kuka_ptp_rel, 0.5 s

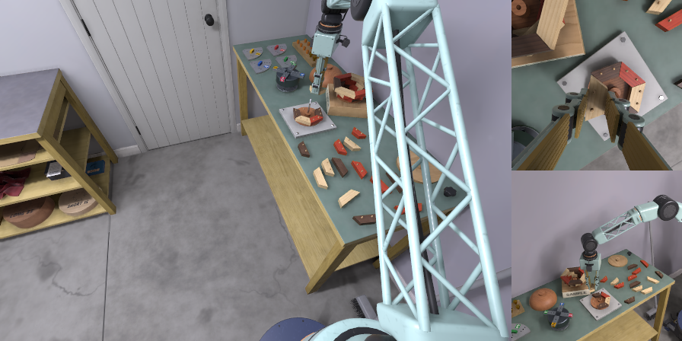R joints -1 63 52 0 67 113, 1066 24 163, -3 -1 -100, -93 36 2, 29. Torso joints 222. Base. Camera 55 217 795, 62 6 -78, 9 -100 0

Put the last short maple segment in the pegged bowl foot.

PTP_REL {A1 -0.21, A2 3.40, A3 -0.50, A4 -0.19, A5 -3.01, A6 1.68}
GRIP(19.9)
